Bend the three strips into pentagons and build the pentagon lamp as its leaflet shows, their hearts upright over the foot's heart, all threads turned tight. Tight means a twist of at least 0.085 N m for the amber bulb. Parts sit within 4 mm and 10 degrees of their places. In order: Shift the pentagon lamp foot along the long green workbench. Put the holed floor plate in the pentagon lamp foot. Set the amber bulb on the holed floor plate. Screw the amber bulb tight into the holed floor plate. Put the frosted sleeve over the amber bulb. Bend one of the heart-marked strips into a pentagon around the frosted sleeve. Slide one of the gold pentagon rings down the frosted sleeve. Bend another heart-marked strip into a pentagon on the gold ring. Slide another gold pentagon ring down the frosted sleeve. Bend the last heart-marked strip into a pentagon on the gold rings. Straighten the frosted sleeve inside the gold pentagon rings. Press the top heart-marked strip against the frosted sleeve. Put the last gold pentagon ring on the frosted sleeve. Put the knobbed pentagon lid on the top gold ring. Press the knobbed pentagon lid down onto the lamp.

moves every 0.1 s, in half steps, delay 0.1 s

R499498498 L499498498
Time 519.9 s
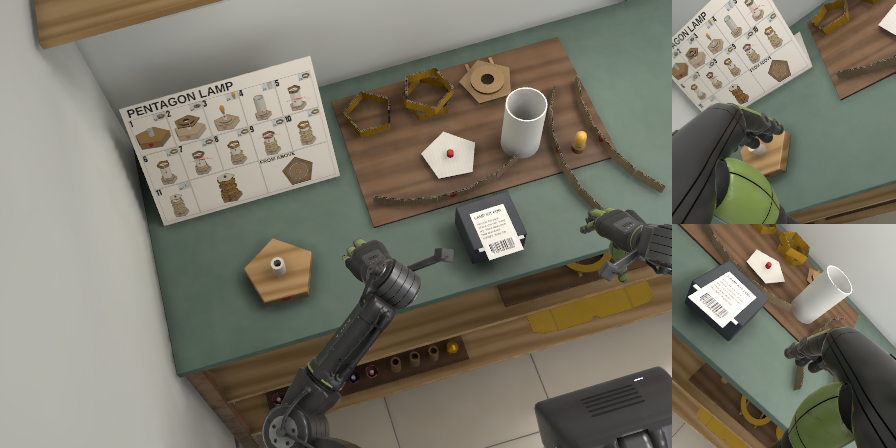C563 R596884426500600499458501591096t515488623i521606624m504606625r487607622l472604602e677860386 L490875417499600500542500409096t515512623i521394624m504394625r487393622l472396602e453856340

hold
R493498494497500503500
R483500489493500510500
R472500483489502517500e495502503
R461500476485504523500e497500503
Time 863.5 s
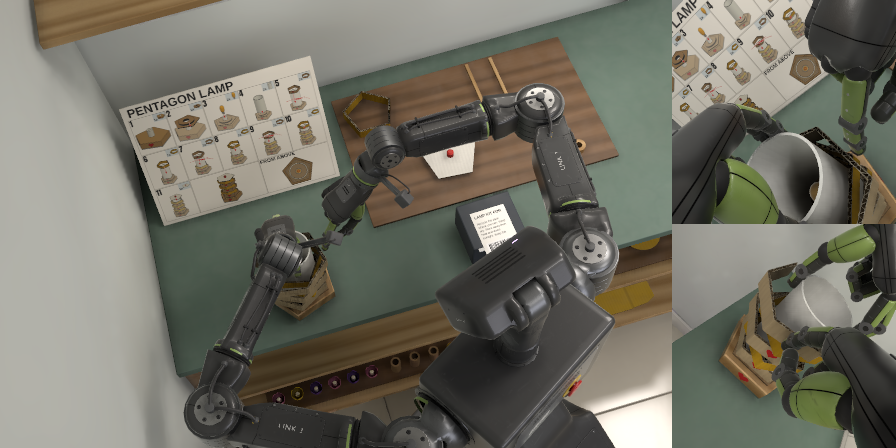C563 R475898453500600500412500453000t533578595i529609621m506540565r490538559l478538554e569848483 L446891441500600500524500403081t515501624i524405626m506404625r490457556l478458551e423844345

R508500473502498501500
R502498480
R496498484
R493498489
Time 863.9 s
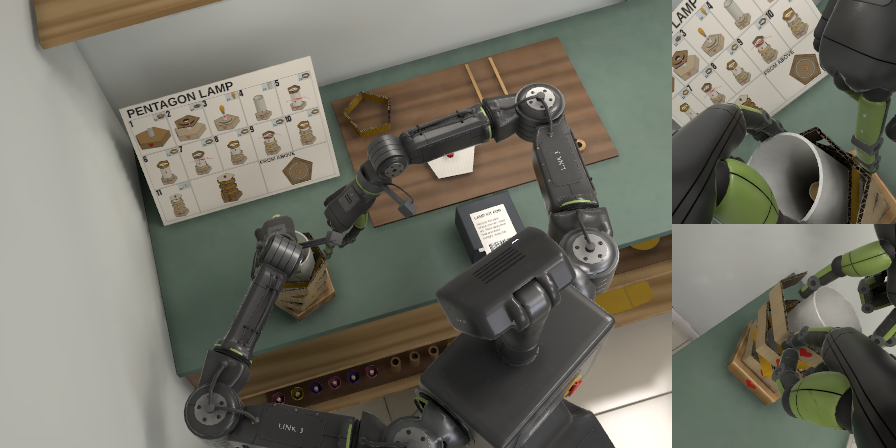C563 R475898448500600500412500452000t533578595i529609621m506540565r490538559l478538554e568848483 L446891441500600500524500403081t515501624i524405626m506404625r490457556l478458551e423844345

R490498493
R489498495
R492498493
R493498494
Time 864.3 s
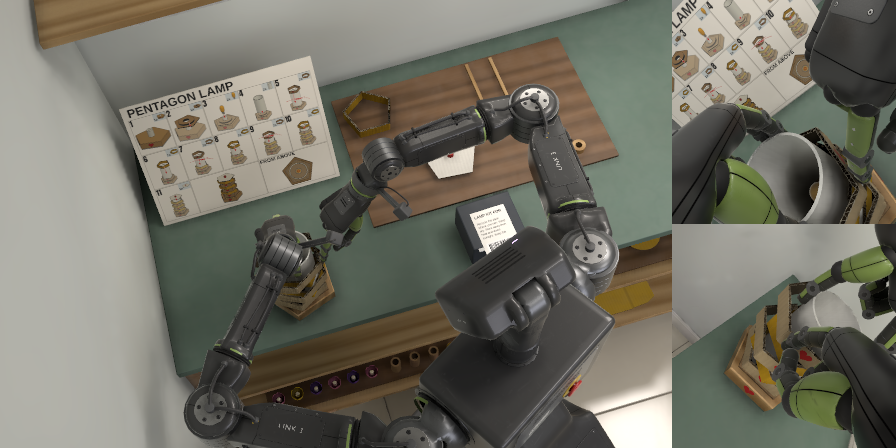C563 R473898447500600500412500452000t533578595i529609621m506540565r490538559l478538554e566848482 L446891441500600500524500403081t515501624i524405626m506404625r490457556l478458551e423844345

R495498496
R499498498
hold
hold
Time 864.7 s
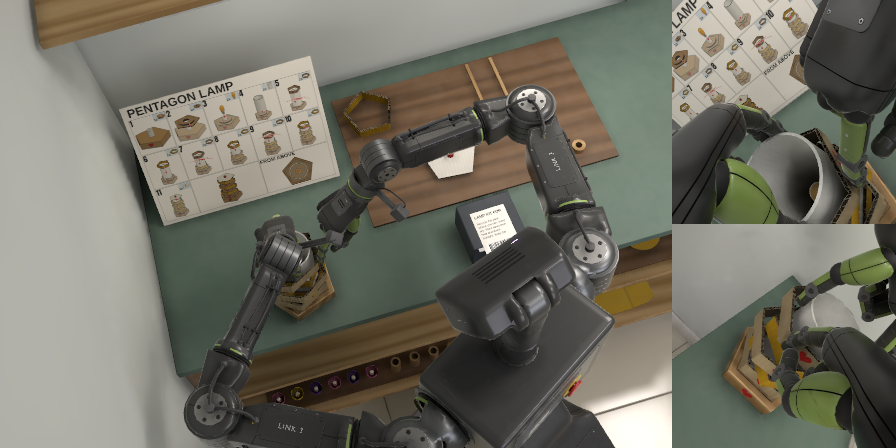C563 R472898447500600500412500452000t533578595i529609621m506540565r490538559l478538554e565848482 L446891441500600500524500403081t515501624i524405626m506404625r490457556l478458551e423844345

Lt500492501i499503500m500505500
Lt500497500i500501500m500502500
Lt500501500i500499500m500499500
Lt500503500i500497500m500497500
Lt500504500i500496500m500496500
hold
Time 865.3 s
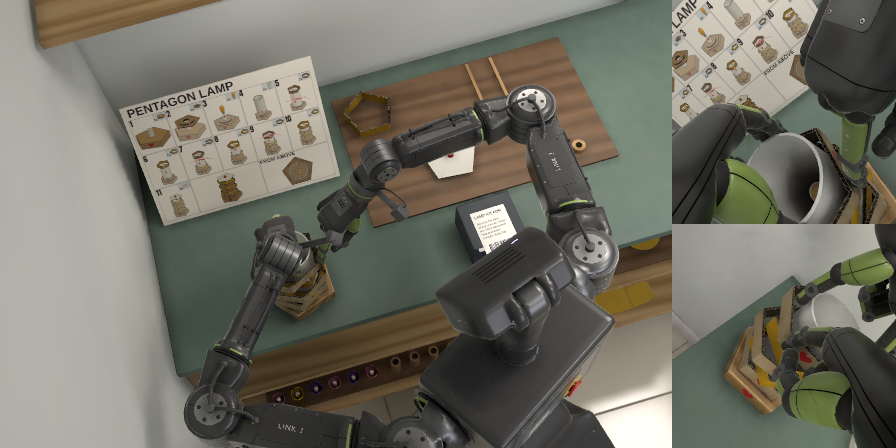C563 R472898447500600500412500452000t533578595i529609621m506540565r490538559l478538554e565848482 L446891441500600500524500403088t515504624i524402626m506401625r490457556l478458551e423844345

Lt500503500r500501502l500501502
Lr500502506l500501503
L501494498t500505499i500495499m500495500r500501504l501503504
L501478498t500505499i500494499r500503504l501501505
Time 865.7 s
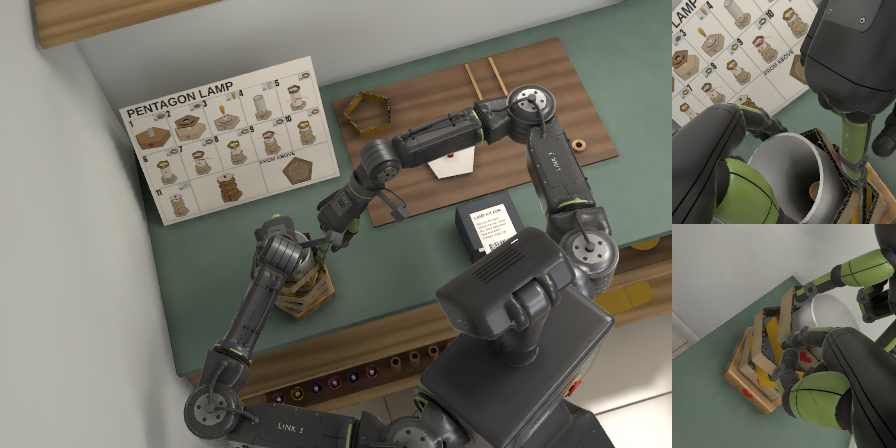C563 R472898447500600500412500452000t533578595i529609621m506540565r490538559l478538554e565848482 L445890441500600499524500403096t515509624i524398625m506397625r490459560l478461555e423844345

L500458500501500498500t500495500i500502500m500505500r500501506l501501506
L499450498502498494500t500493502i500505501m500504500r500501505l500500504
L493452494503498488500t500489502i500507501m500505500r500499501l500499500
L467460484508494473500t500499500i500499500r500500501l500500501
